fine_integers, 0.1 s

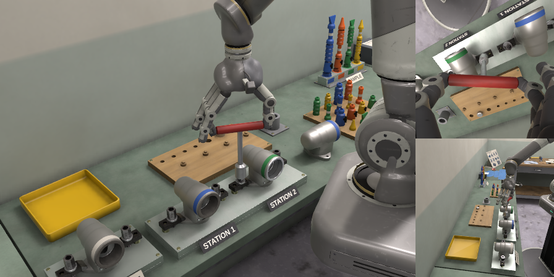R 421 -131 1042, 0 0 -100, 80 60 0, 113, tips 0 -72 176, 30 95 176, 0 65 178, -30 101 174. Camera 28 748 1567, 42 -76 -50, -89 -46 -5
42098,-13053,104175,14018,28064,-8,11302,0,-7155,17608,3034,9459,17599,0,6478,17809,-3034,10084,17414

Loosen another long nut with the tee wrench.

42005,-13021,104367,14091,28049,-58,9781,0,-4034,17627,3034,9449,17606,0,1877,17217,-3034,10050,17432
